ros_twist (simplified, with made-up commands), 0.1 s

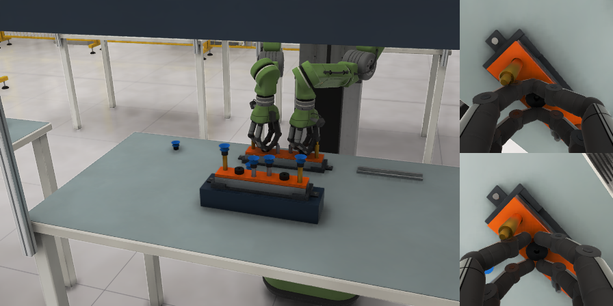R 469 -124 60, 0 0 -100, -74 67 0, 2, tips 18 -13 144, 18 5 145, -18 7 143, -18 -10 144. L 469 7 58, 0 0 -100, 74 -68 0, 0, tips 19 1 140, 18 -4 144, -18 -3 141, -18 4 143. Base. Camera 1905 266 726, -85 -31 -42, -33 94 -3

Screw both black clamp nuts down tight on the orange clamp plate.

right_twist: {linear: {x: 0.001, y: 0.004, z: 0.027}, angular: {x: 0.02, y: 0.01, z: 0.86}}
right_gripper: {position: 0.000}
right_thumb: {thumb_x: 0.000, thumb_y: 0.122, thumb_z: -0.077}
right_index: {index_x: 0.000, index_y: -0.155, index_z: -0.131}
right_middle: {middle_x: 0.000, middle_y: -0.160, middle_z: -0.127}
right_ring: {ring_x: 0.000, ring_y: 0.161, ring_z: -0.124}
left_twist: {linear: {x: 0.002, y: 0.002, z: 0.027}, angular: {x: 0.00, y: -0.02, z: 0.85}}
left_gripper: {position: 0.000}
left_thumb: {thumb_x: 0.001, thumb_y: -0.005, thumb_z: 0.013}
left_index: {index_x: 0.000, index_y: 0.009, index_z: 0.001}
left_middle: {middle_x: 0.000, middle_y: 0.000, middle_z: 0.000}
left_ring: {ring_x: 0.000, ring_y: 0.000, ring_z: 0.000}
cmd_vel: {linear: {x: 0.000, y: 0.000}, angular: {z: 0.00}}
